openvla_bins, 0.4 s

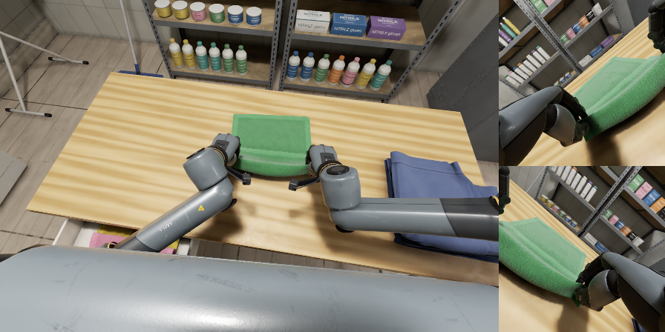R 181 5 695, 2 34 94, 10 -94 33, 1, tips 19 43 121, 25 62 125, 6 60 125, -13 55 121. L -51 -22 708, 3 35 94, -21 92 -34, 4, tips 18 -41 121, 25 -62 125, 6 -62 125, -13 -55 121. Base. Head 5 62. Camera 1483, 0 -47 -88

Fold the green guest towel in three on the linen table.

127 133 127 122 127 131 0 128 128 128 128 128 128 128 128 128 128 128 128 128 129 129 124 129 129 0 128 128 128 128 128 128 128 128 128 128 128 128 128 128 128 128 128
